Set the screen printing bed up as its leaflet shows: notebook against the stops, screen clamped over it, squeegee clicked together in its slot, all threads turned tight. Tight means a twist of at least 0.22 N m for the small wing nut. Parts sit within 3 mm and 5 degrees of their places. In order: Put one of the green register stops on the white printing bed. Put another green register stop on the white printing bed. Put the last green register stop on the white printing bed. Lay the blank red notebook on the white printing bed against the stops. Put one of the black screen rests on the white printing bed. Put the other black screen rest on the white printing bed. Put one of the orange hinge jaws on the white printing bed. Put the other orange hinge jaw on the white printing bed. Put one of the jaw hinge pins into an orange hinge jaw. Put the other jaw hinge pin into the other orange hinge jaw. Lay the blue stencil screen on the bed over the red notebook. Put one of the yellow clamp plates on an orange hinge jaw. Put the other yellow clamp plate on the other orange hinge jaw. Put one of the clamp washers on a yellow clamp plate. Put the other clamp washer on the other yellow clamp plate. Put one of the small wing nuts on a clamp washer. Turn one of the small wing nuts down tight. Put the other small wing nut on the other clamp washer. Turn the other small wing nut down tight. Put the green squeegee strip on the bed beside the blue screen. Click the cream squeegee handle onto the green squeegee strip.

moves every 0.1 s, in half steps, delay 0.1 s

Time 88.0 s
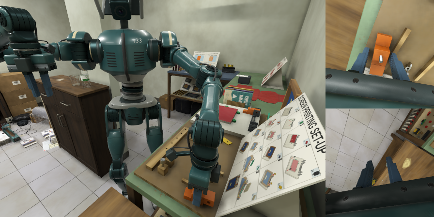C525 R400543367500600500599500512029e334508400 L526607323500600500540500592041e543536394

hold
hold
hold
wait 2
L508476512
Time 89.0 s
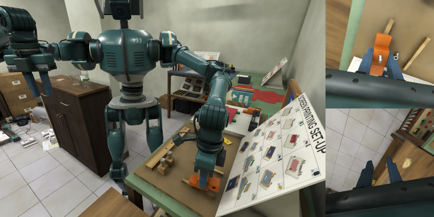C525 R400543367500600500599500512029e334508400 L532599332501600500542500591029e554533400

L579480604502504500500
L581482604502506500500
L581484602502506500500
L581484600502506500500
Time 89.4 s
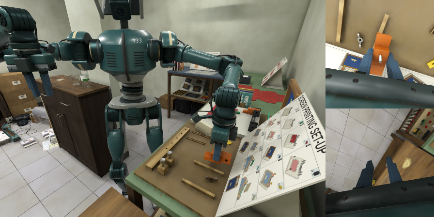C525 R400543367500600500599500512029e334508400 L547595351501600500545500589029e574529420

L584484599502506500500
L586482595500506500500
L588484595500506500500
L589482593500506500500
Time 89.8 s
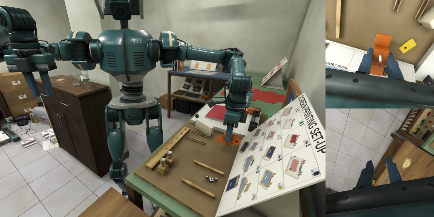C525 R400543367500600500599500512029e334508400 L567591375501600500550500587029e585523443

L591482590500506500500
L594482588500506500500
L594484586502506500500
L594484586502506500500
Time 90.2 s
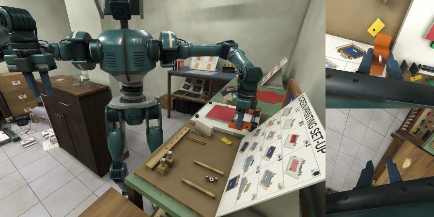C525 R400543367500600500599500512029e334508400 L587587395501600500554500584029e587514465

L589490581500506500500e490476567
L573510566e489484547
L549528544500502500500
L524524525
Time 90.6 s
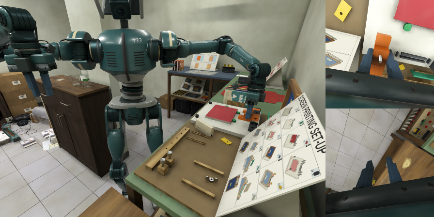C525 R400543367500600500599500512029e334508400 L603587411500600500557500582029e585508479

hold
hold
L500498500
hold
L500506502
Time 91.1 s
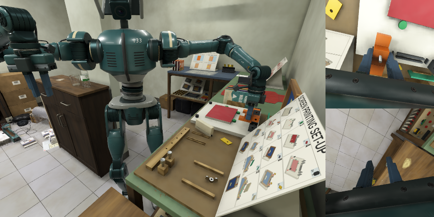C525 R400543367500600500599500512029e334508400 L605589413501600500557499582029e585508480

L497510506500500498500
L497512506
L497510504
hold
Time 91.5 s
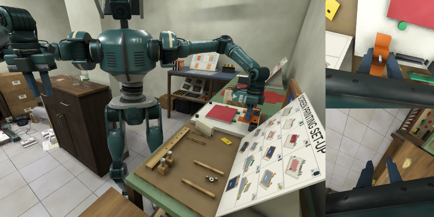C525 R400543367500600500599500512029e334508400 L605591414501600501557499582029e585508480

L500502500
hold
hold
L500512500
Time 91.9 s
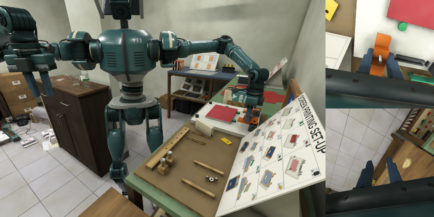C525 R400543367500600500599500512029e334508400 L605592414501600501557499582029e585508480

L500524500
L500532500
L500532500
L500526500
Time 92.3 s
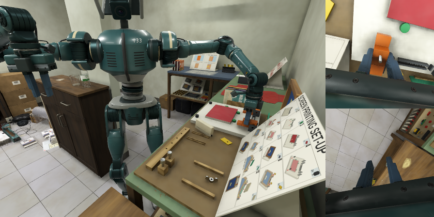C525 R400543367500600500599500512029e334508400 L605598414501600501557499582029e585509478

L500516500
L500508500
hold
hold
L500502500500500500510
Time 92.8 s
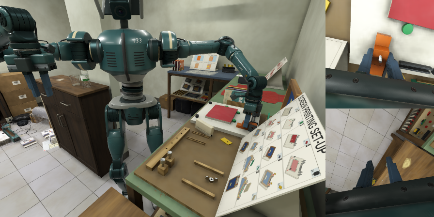C525 R400543367500600500599500512029e334508400 L605601414501600501557499582029e586509476

hold
hold
hold
L500490500
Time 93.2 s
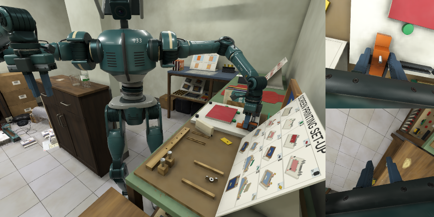C525 R400543367500600500599500512029e334508400 L605601414501600501557499582039e586510476

L500472500
L489446496503496505500
L470424488511490516500
L440432473517484528495
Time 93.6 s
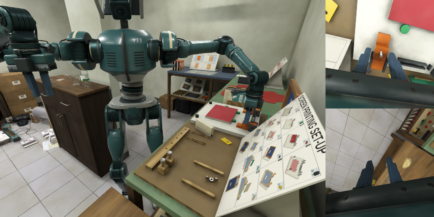C525 R400543367500600500599500512029e334508400 L603593413498600503555499583039e585508478

L411466453520478534500
L391490441521476538500
L384496436521476540500
L384496436518474544500
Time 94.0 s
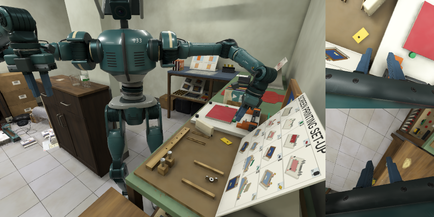C525 R400543367500600500599500512029e334508400 L584586403472595514541499591034e587513468

L382496436516472546500
L382494434514472547500e495524436
L384492432511472549500e491528437
L387490431509472548500e489530449
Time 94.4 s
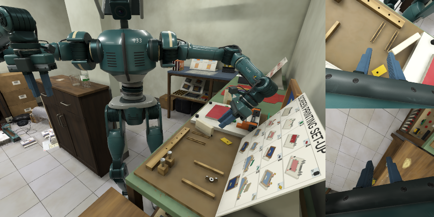C525 R400543367500600500599500512029e334508400 L558585388439578515522499598034e587520453

L386494432507472548500e487536451
L387494429504472547500e484538454
L389496429500474547500e481542458
L398512433498474546500
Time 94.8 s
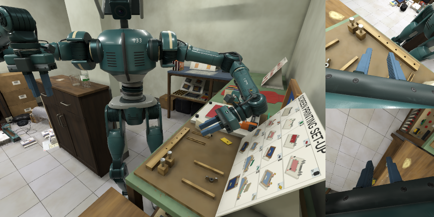C525 R400543367500600500599500512029e334508400 L534584373414551503502499600034e584527442

L413538441496474542500
L433554455496478536500
L446556474495484526500
L463542489497490516500
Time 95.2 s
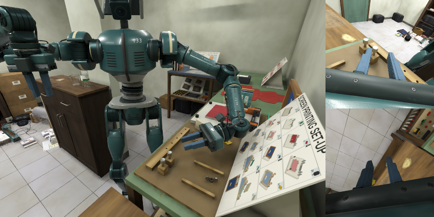C525 R400543367500600500599500512029e334508400 L516592362404523487486499599034e577540434

L482520497
hold
hold
hold
hold
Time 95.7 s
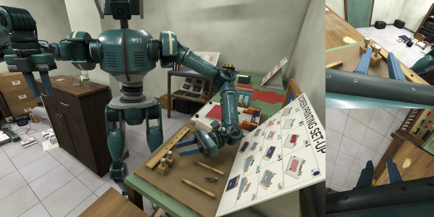C525 R400543367500600500599500512029e334508400 L513596361403519484483499599034e574546433

L477504492498498500500
L454508484
L452510485498498500500
L467506490
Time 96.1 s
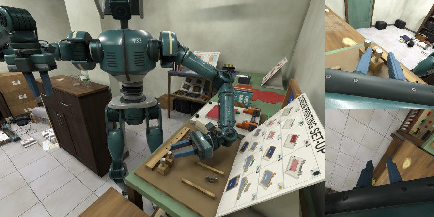C525 R400543367500600500599500512029e334508400 L507597359403519483482500598034e573547432

L482504497
hold
hold
L500500500500500500466
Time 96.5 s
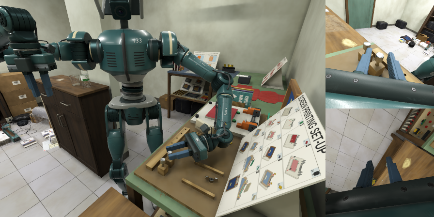C525 R400543367500600500599500512029e334508400 L503598358403519482482501598034e572549430

hold
hold
hold
hold
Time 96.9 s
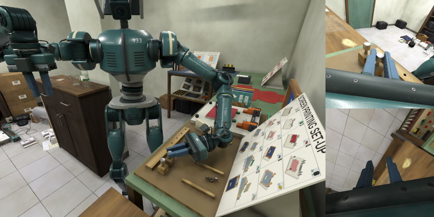C525 R400543367500600500599500512029e334508400 L503598358403519482482501598017e572549430

hold
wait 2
L500486500
L500470500
L500444500500498500500
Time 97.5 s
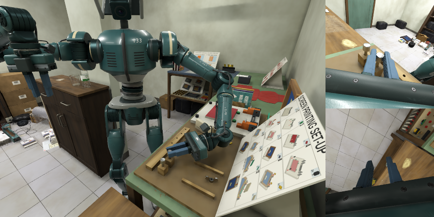C525 R400543367500600500599500512029e334508400 L503596358403519482482501598016e572548431

L500420500500494498500e531452518
L501396496504476491500e545430541
L503386494509458485500e552414562
L509398498509454483500
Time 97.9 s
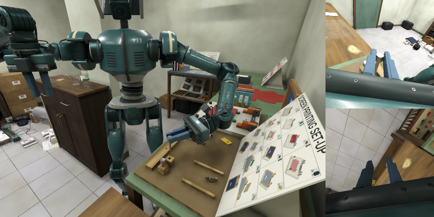C525 R400543367500600500599500512029e334508400 L503580357406522474474501596016e579538436

L514416499509458485500
L518428499510462488500
L524438502510464490500
L531454508510468492500
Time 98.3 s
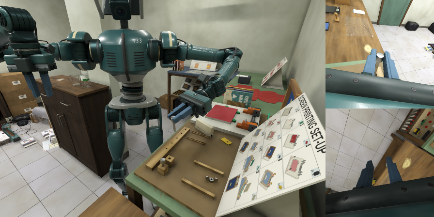C525 R400543367500600500599500512029e334508400 L507559356424536446442499581016e586522448

L537462511509472494500
L537464509509472494500
L541466510512470492500
L564472518516460493500
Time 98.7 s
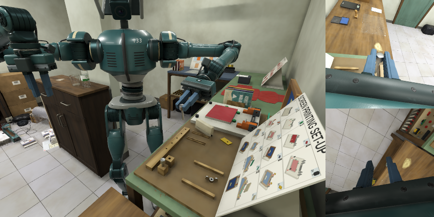C525 R400543367500600500599500512029e334508400 L514551358437543435427498569016e587515457

L587478526518448491500
L606486532520440491500
L619494538525434494500
L626504543529428497500
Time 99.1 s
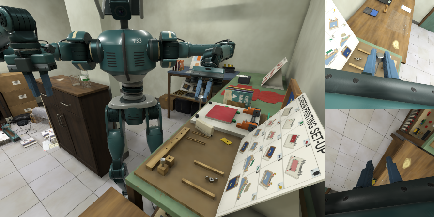C525 R400543367500600500599500512029e334508400 L534546365471556423406496533016e586514471

L628506546531426499500e489510541
L624506547530428503500e493512525
L621506549531428508500
L621506553530426512500
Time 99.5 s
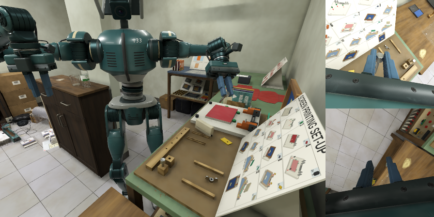C525 R400543367500600500599500512029e334508400 L560547375510572431402493479016e584516481

L619504552528426515500
L614504553525428519500
L612504555522428522500
L607504560518428526500
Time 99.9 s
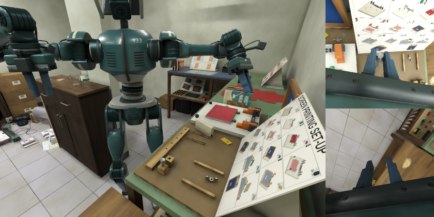C525 R400543367500600500599500512029e334508400 L585547387530585457428490431016e584515483

L604504566515428527500e498508502
L599504573513428529500
L593502580509428530500
L586502587502430531500
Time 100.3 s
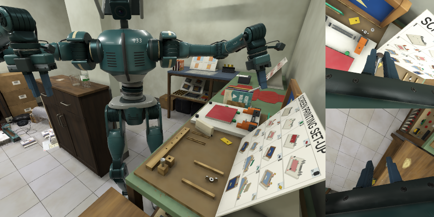C525 R400543367500600500599500512029e334508400 L607548402528594482477488403016e584516484

L580500594499430530500
L575500599495430530500
L570500604493430527500e486516532
L566500606489434526500
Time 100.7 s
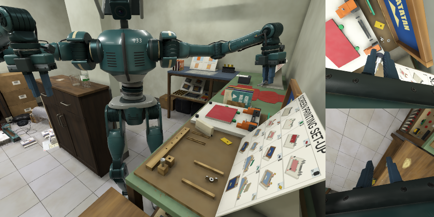C525 R400543367500600500599500512029e334508400 L624548423513599490532487406016e582517490

L564502605485438524500e486498534
L566502604484440519500
L568500604485444516500
L569510602488458512500
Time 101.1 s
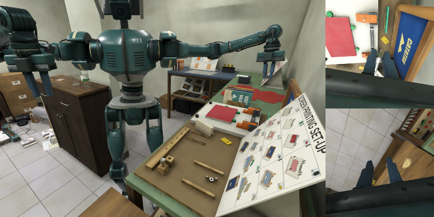C525 R400543367500600500599500512029e334508400 L636548444503599484569486429016e578518496

L569530600493480505500
L563558589
L549586568e504516487
L534610547e503532486
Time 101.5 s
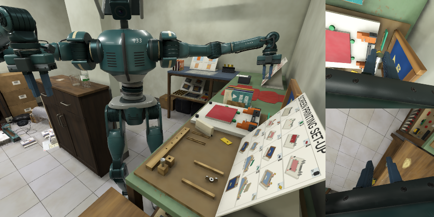C525 R400543367500600500599500512029e334508400 L651557467500597478582487444016e578517497

L520622522
L511626506500500498500
L504626499
L498614491e500548480
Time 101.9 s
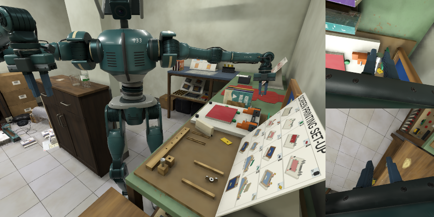C525 R400543367500600500599500512029e334508400 L654584472501598478582487444016e579524493

L489592480e494550487
L488560475
L492528486
L497506495
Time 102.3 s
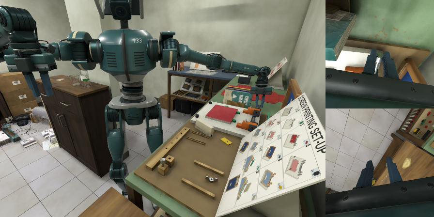C525 R400543367500600500599500512029e334508400 L652601469501598478582486444016e578533490

hold
hold
L492500499
L487500496
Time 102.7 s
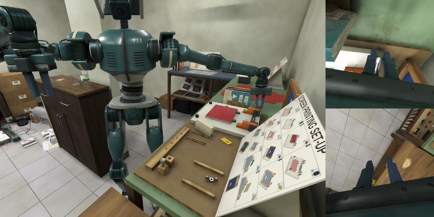C525 R400543367500600500599500512029e334508400 L652601468501598478582486444016e578534490

L487500494500502500500
L491500492
L495500495
hold
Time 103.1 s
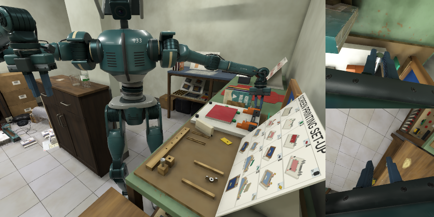C525 R400543367500600500599500512029e334508400 L650601467501598478581486443016e577534493

hold
L490500486
L479500472
L476500467
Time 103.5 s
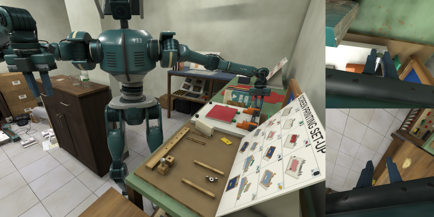C525 R400543367500600500599500512029e334508400 L648602465501598478581486443016e576535494

L475500469
L478500474
L483500481e495508505
L490500490
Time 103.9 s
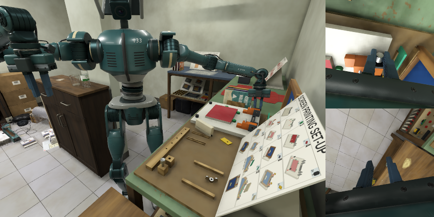C525 R400543367500600500599500512029e334508400 L644601459502598478581486444016e574535498

hold
hold
hold
L496502497500500502513
hold
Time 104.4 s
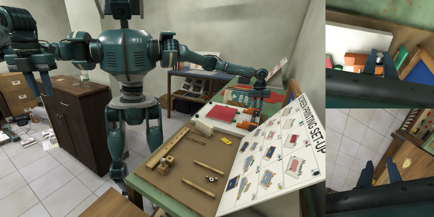C525 R400543367500600500599500512029e334508400 L644601458502598478581486444016e574536498

hold
hold
L498484500
L497458506498502502500
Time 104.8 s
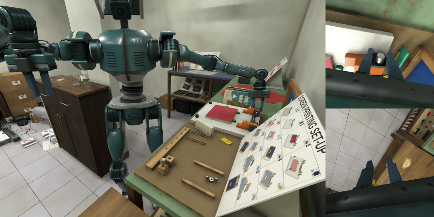C525 R400543367500600500599500512029e334508400 L643602458502598479581486443029e574536498

L482438501500508502505
L458432486500516500500e486484532
L431448467500524500500e477498536
L405476450500526500500e473510534
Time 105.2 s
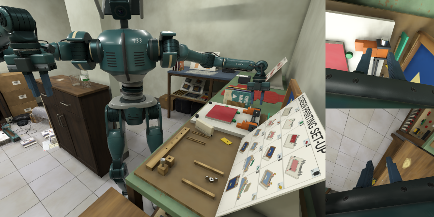C525 R400543367500600500599500512029e334508400 L637589456500598478576486437034e572532502

L391496439500528502500e475512528
L386502434500530502500e480506523
L386502436500532502500e487504514
L384502434500532502500e495502505
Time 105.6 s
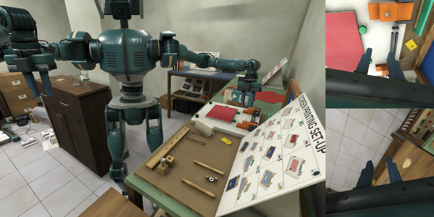C525 R400543367500600500599500512029e334508400 L615587443495598479561486422034e567534509

L386502434500532502500e503500496
L384504434500534502500e510500488
L386504436500534502500e518496479
L386502436500534502500e526494468
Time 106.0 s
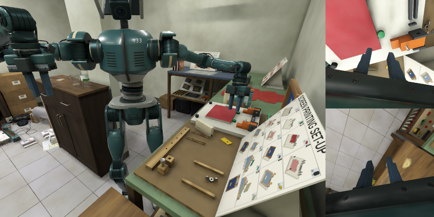C525 R400543367500600500599500512029e334508400 L591588429490598481541487410034e567534509

L388502437503536496500e537488456
L391502437504536487500e546480437
L401502441505534474500e558450415
L409502443505532462500e566430382
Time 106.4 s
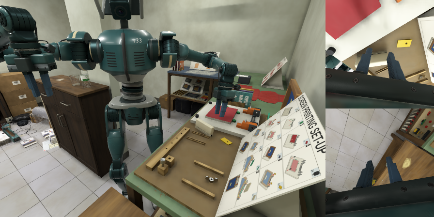C525 R400543367500600500599500512029e334508400 L567588415493599486516488402034e574531500

L414504448504530456500
L422500447500528455500
Re498500500 L426498450500528457500e516446304
Re500498500 L426498448497528459500e484474300
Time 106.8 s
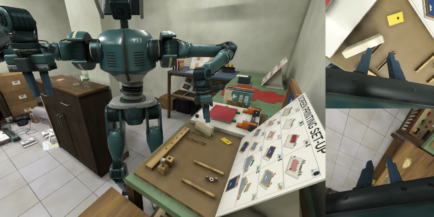C525 R400543367500600500599500512029e334508400 L551588404518597488492489401034e587516468

Re500500500 L419500443495528458500e454506296
L418496438491530458500
L412496437489530457500
L408494434486530457500
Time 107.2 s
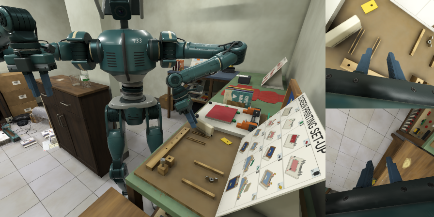C525 R400543367500600500599500512029e334508400 L532588390547585476466492406034e578515424

L401492429484532456500e353522359
L397492428481532458500e346518388
L392492425479532458500e329508410
L393498428477530461500e327492434
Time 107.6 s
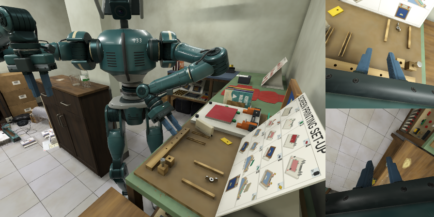C525 R400543367500600500599500512029e334508400 L514587377562566457446496416034e548520393

L398512433476530463500e335494458
L411532439477528467500e359522482
L457546447480524476500e411534498
L502550458485518483500
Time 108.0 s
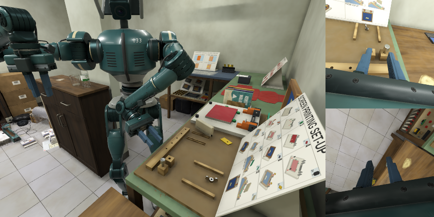C525 R400543367500600500599500512029e334508400 L493589362565539435429500429034e514521383

L516534477492510490500
hold
hold
hold
